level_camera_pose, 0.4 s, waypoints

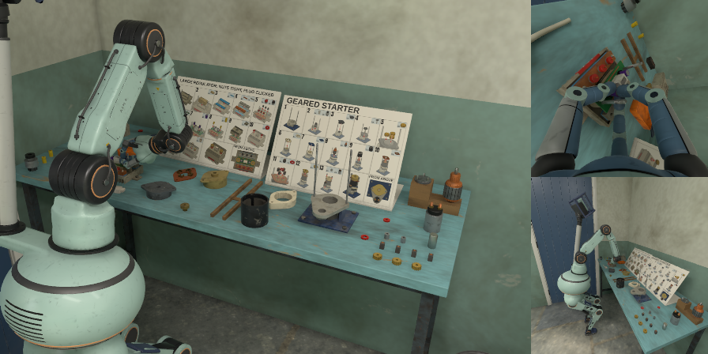R -459 713 1589, -80 46 40, 19 -44 88, 5, tips 0 -14 146, 5 1 142, -11 6 146. Base. Camera 783, 1 44 90, 100 -1 0
R385678647420546540519456588005t500500500i500500500m500500500 B500500500

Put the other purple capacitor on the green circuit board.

R384679648426557537514460590000t500508496i499499500m507492495
